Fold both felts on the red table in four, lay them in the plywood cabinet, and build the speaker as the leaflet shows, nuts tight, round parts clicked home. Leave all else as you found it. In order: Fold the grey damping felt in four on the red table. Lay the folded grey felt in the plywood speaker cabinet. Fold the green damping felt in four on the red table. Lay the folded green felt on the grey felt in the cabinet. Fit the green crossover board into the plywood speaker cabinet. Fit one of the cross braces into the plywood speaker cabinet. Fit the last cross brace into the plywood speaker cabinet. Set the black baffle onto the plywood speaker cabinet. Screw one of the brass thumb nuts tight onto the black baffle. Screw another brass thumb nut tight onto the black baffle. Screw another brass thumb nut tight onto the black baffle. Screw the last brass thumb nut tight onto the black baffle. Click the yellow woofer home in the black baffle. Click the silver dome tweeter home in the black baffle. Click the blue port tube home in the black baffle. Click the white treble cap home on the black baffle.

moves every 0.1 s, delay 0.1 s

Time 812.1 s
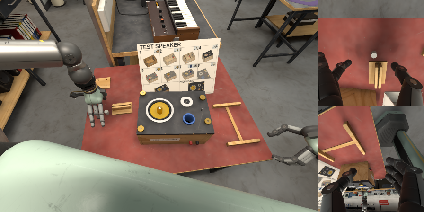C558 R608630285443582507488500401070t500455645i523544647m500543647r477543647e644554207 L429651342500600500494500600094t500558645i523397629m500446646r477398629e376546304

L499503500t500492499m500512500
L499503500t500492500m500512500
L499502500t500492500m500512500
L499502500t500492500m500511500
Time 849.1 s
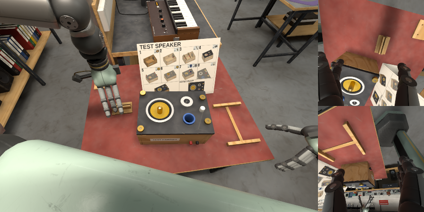C558 R608630285443582507488500401126t500425645i523574647m500574647r477574647e644554207 L452614335500600500476500597126t500576645i523398630m500426647r477402633e389519310

L455506505500507501500i500498498e471520478
L461506504500507500500e477517480
L469505503500505500500
L481503502501503501500
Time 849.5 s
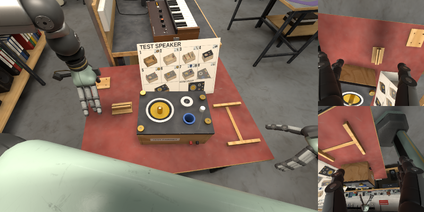C558 R608630285443582507488500401126t500425645i523574647m500574647r477574647e644554207 L434617337501600499486501599126t500576645i523399631m500426647r477402633e376527299

L492501500
hold
L500499499
L500499499500500500500
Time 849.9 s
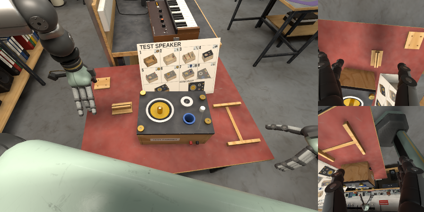C558 R608630285443582507488500401126t500425645i523574647m500574647r477574647e644554207 L431617338500600500487500599126t500576645i523399631m500426647r477402633e373530297

hold
hold
R498499499 L500500499
hold
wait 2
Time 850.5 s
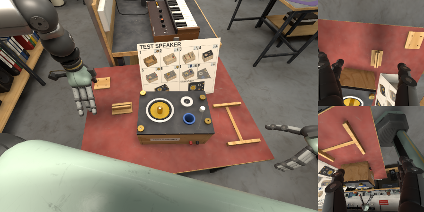C558 R607630285443582507488500401126t500425645i523574647m500574647r477574647e644554207 L431617338500600500488500599126t500576645i523399630m500426647r477402633e374530297

hold
hold
hold
hold
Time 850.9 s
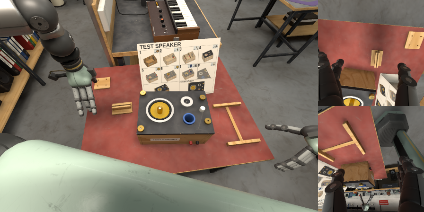C558 R607630285443582507488500401126t500425645i523574647m500574647r477574647e644554207 L431617338500600500488500599126t500576645i523399630m500426647r477402633e374530297

hold
hold
hold
hold
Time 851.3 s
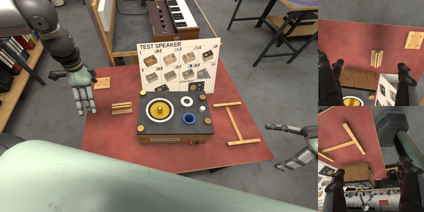C558 R607630285443582507488500401126t500425645i523574647m500574647r477574647e644554207 L431617338500600500488500599126t500576645i523399630m500426647r477402633e374530297

done
